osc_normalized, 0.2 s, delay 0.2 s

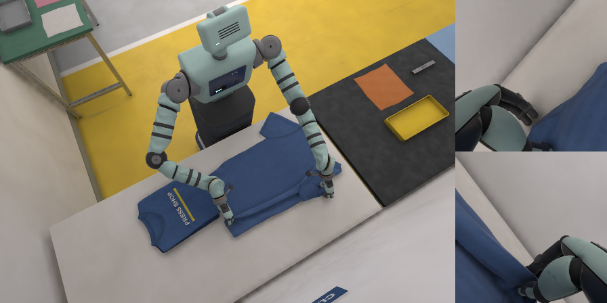R 631 -281 854, 50 -14 -86, 86 0 50, 0, tips 10 31 105, 18 39 104, 3 39 105. L 718 204 836, 2 0 -100, -100 0 -2, 35, tips 13 -16 105, 18 -63 105, 4 -63 105. Base. Camera 727 -314 2051, -33 15 -93, 47 88 -3

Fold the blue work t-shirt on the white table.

[0.002, 0.000, -0.002, 0.000, 0.000, 0.000, 1.00, 0.000, 0.000, 0.000, 0.000, 0.000, 0.000, 0.000, 0.000, 0.000, 0.001, 0.001, -0.002, 0.000, 0.000, 0.000, 0.15, 0.000, 0.000, 0.000, 0.000, 0.000, 0.000, 0.000, 0.000, 0.000, 0.000, 0.000, 0.000]
